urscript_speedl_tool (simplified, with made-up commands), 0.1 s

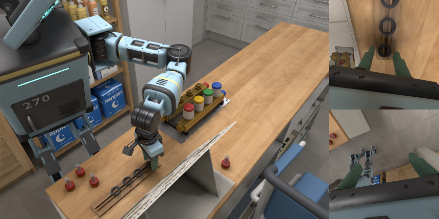R -647 419 370, 0 100 0, -80 0 -59, 110. L -73 728 566, 0 100 1, -55 -1 84, 44. Base. Camera 763, -2 65 76, 100 3 0

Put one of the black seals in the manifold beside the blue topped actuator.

right: speedl(in_tool([0.000, 0.000, 0.000, 0.00, 0.00, 0.00]), a=5)
right: rq_move(0)
left: speedl(in_tool([0.000, -0.002, 0.009, 0.00, 0.00, 0.00]), a=5)
left: rq_move(152)
set_base([0.000, 0.000, 0.00])
